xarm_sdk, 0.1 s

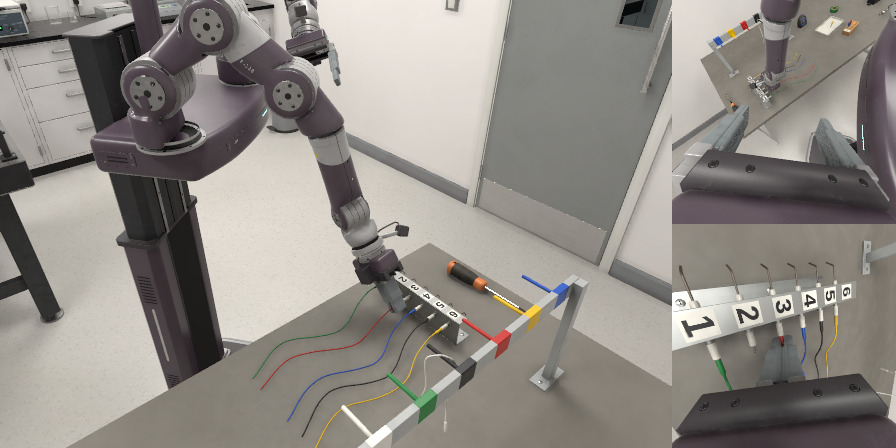R 512 -193 45, 50 -23 -83, 66 -51 54, 4. L 268 98 406, 31 -70 -64, -94 -15 -30, 94. Base. Camera 555 -948 752, -19 81 -56, 98 22 -1
right.set_servo_cartesian([511.8, -193.5, 44.7, 146.9, -5.9, 56.1])
right.set_gripper_position(36)
left.set_servo_cartesian([267.9, 98.3, 406.2, -155.0, -45.1, -99.4])
left.set_gripper_position(850)
base.move(0.0, 0.0, 0.0)

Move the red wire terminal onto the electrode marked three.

right.set_servo_cartesian([511.8, -193.5, 44.7, 146.9, -5.9, 55.9])
right.set_gripper_position(127)
base.move(0.0, -0.1, 0.0)
